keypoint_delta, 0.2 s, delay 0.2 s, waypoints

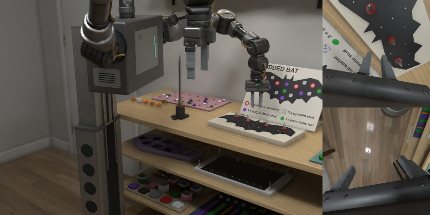R 97 229 1094, 0 100 0, 38 0 92, 110. L 455 576 1897, 1 100 0, -100 1 9, 24. Base. Camera 679, -1 29 96, 100 2 0

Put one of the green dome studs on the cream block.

R500500501500499499500500499 L444501587499499488498499514 B500500500
